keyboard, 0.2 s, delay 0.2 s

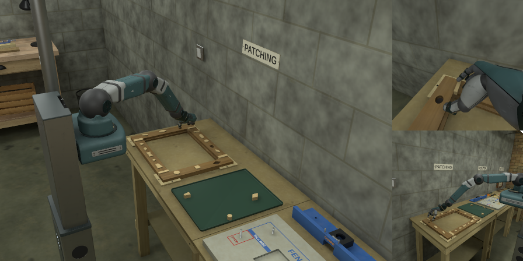R -53 1020 2062, -25 82 52, 90 0 43, 43, tips 15 7 124, 16 87 126, 6 43 74. Base. Camera 1073, 0 46 89, 100 0 0

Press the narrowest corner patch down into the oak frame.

> a1 f5
